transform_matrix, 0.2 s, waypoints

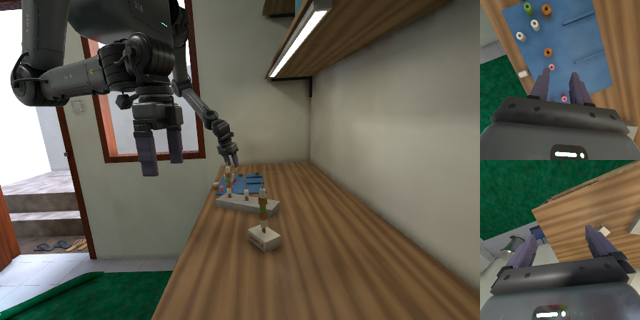R 239 -290 298, 0 0 -100, 0 100 0, 94. L 213 398 128, 13 35 -93, 93 -36 0, 40. Base. Camera 488 -696 394, -20 96 -21, 98 20 -6
right matrix: -1.000 -0.002 0.001 0.239 -0.002 1.000 0.000 -0.290 -0.001 0.000 -1.000 0.298; gripper: 0.094
left matrix: 0.331 0.934 0.135 0.213 0.866 -0.357 0.350 0.398 0.375 0.001 -0.927 0.128; gripper: 0.040
base: 0.000 0.000 0.000

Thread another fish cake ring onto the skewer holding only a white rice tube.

left matrix: 0.262 0.959 0.107 0.203 0.889 -0.283 0.359 0.431 0.375 0.001 -0.927 0.095
